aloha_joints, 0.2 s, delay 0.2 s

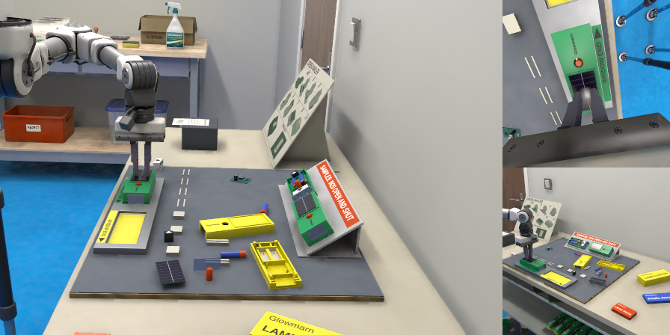R joints -86 94 93 145 90 85 31, 517 66 896, 0 0 -100, -100 -1 0, 16. Torso joints 647. Base. Camera 695 -1172 1346, 6 94 -33, 100 -5 5
[-1.497, 1.638, 1.623, 2.528, 1.573, 1.484, 0.533, 0.15, 0.647, 0.000, 0.000, 0.000]

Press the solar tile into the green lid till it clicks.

[-1.492, 1.625, 1.667, 2.523, 1.616, 1.469, 0.531, 0.15, 0.647, 0.000, 0.000, 0.000]
